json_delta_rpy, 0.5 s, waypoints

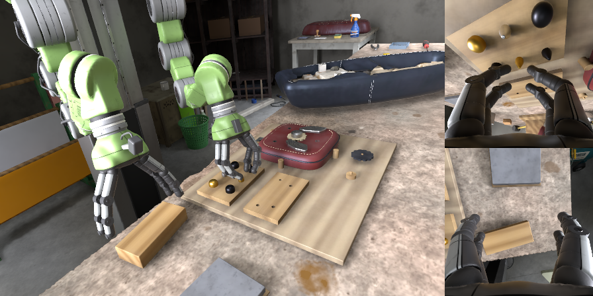R 481 -322 135, 31 -9 -94, -10 -99 7, 126, tips 18 -74 147, 18 74 147, -18 74 147, -18 -74 147. L 514 -44 66, 33 -13 -94, 37 93 0, 26, tips 18 21 147, 18 -21 147, -18 -21 147, -18 21 147. Base. Camera 899 -543 472, -59 66 -47, 78 61 -12

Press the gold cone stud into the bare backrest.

{"right": {"position": {"x": 0.6, "y": 0.6, "z": -0.1}}, "left": {"position": {"x": 0.0, "y": 0.0, "z": -16.0}, "rotation": {"roll": 0.0, "pitch": -0.1, "yaw": 0.0}, "thumb": {"thumb_x": 0.0, "thumb_y": 0.3, "thumb_z": 0.5}, "index": {"index_x": 0.0, "index_y": 0.0, "index_z": 0.5}, "middle": {"middle_x": 0.0, "middle_y": -0.1, "middle_z": 0.5}, "ring": {"ring_x": 0.0, "ring_y": 0.0, "ring_z": 0.5}}, "base": {"forward": -0.2, "left": 0.0, "turn_left": 0.0}}
